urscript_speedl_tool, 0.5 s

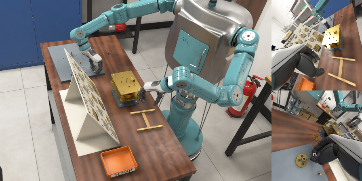R -104 1010 1224, 4 100 -3, 84 -5 -54, 11, tips 16 33 125, 24 57 125, 6 59 125. L 168 861 864, 0 100 0, 92 0 -39, 33, tips 16 -23 124, 21 -71 126, 4 -71 126. Base. Camera 1892, 8 68 73, 99 -12 0

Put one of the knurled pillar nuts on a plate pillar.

speedl(in_tool([0.000, 0.002, -0.029, 0.00, 0.00, 0.00]), a=5) # right
rq_move(255) # right
set_thumb([0.000, 0.000, 0.000]) # right
set_index([0.000, 0.000, 0.000]) # right
set_middle([0.000, 0.000, 0.000]) # right
speedl(in_tool([0.000, 0.000, 0.000, 0.00, 0.00, 0.00]), a=5) # left
rq_move(165) # left
set_thumb([0.000, 0.000, 0.000]) # left
set_index([0.000, 0.000, 0.000]) # left
set_middle([0.000, 0.000, 0.000]) # left
set_base([0.000, 0.000, 0.000])
